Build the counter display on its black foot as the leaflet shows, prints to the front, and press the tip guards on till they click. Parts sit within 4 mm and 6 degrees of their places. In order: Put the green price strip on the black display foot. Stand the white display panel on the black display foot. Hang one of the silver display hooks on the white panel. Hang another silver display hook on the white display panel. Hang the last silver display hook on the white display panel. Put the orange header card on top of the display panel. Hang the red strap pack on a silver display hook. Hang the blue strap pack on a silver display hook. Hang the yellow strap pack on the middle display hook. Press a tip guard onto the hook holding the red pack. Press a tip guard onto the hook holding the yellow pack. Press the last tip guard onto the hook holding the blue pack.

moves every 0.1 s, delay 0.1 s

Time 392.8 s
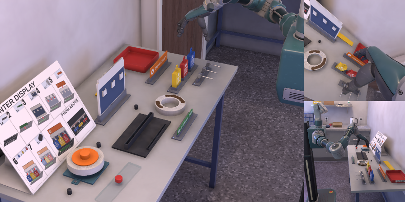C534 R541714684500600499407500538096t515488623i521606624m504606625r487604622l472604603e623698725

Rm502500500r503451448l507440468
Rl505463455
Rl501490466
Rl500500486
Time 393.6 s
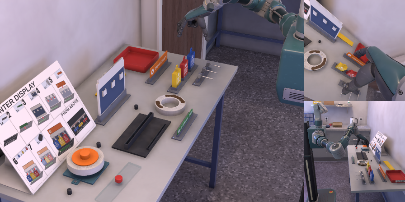C534 R541714684500600499407500538096t515488623i523606624m506606625r490540568l478539560e623698725

R500480499r500500499e502481500
R501476498e502477500
R501472498e501475500
R501472499e501476500
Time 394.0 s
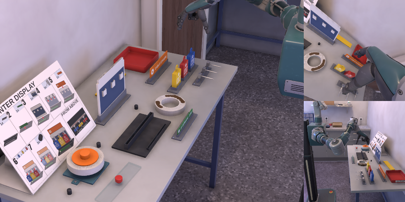C534 R541705684500600499407500538096t515488623i523606624m506606625r490540566l478539560e623690725

R500475499e501477500
R501476499e502477500
R501477498e502477500
R501476498e502477500
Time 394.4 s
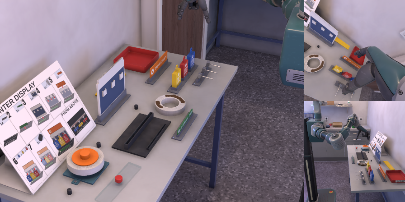C534 R541694684500600499407500538096t515488623i523606624m506606625r490540566l478539560e623680725

R500477498e502478500
R500476499e502477500
R501478499e502478500
R501478498e503479501
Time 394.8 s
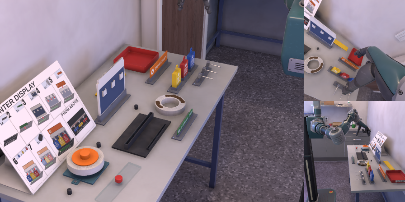C534 R541684684500600499407500538096t515488623i523606624m506606625r490540566l478539560e623670725

R501478498e502479500
R500480498e502479500
R501486498e505482501
R501493499
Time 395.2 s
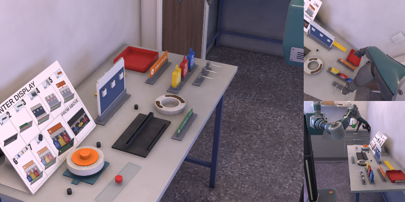C534 R541675684500600499407500538096t515488623i523606624m506606625r490540566l478539560e623661725

hold
hold
R500498498
hold
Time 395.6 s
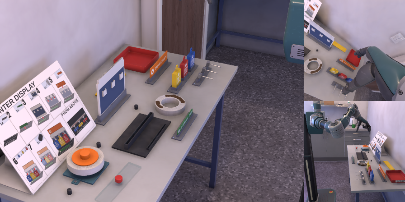C534 R541675685500600499407500538096t515488623i523606624m506606625r490540566l478539560e623658725

Ri500498501
R501502495t500506501i500491501m500494500
R500508492t500511501i500486501m500488500
R498519485501500501500t500512501i501488500m500488500
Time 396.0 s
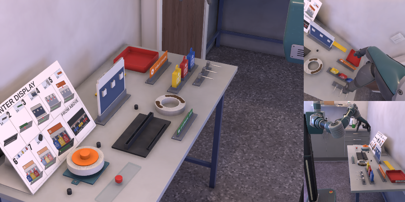C534 R541675684500600499407500538094t515492624i523598626m506603625r490540566l478539560e623658725

R497529478t500513500i501490500m500488500
R497536472501500501500t500512500i500489500m500488500
R496540469501500502500t500513500i500489500m500488500
R496542468t500512500i500489500m500488500
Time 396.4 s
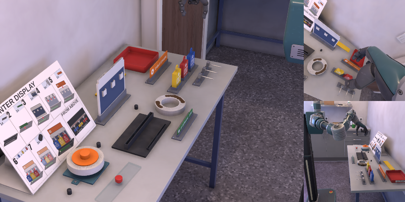C534 R540689674498600500407498538062t515508624i524583626m506586625r490540566l478539560e619663723

R496542468500500502500t500511500i500488500m500488500
R496542469501501502500t500510500i500488500m500488500e483522489
R497542469t500509500i500494500m500493500
R496542468501500501500t500504500i500496500m500495500
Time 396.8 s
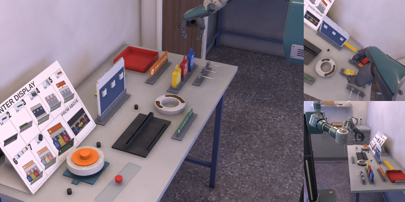C534 R538707661496600501408496538033t515521624i524569626m506571625r490540566l478539560e611673719

R496542468501500502500t500503500m500496500
R496542469t500503499i500497499m500498499
R496542469500500502500t501513497i499493498m500494498r500500498l501500498e486526480
R496542469501500502500t500502500i500499500m500499500r500500499l501500500e487526479
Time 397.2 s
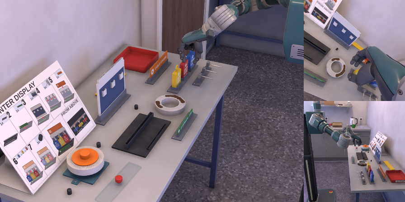C534 R536725648494600502408494538024t515527624i524565625m506566625r490540566l478539560e604686711

R496542469t501507498i499497499m500496499r500500498l500500498e488526477
R496542468501500502500t499495502i500504501m500502501r500500501l500500501e489526476
R496542469e490525475
R497542470500500502500e493525474
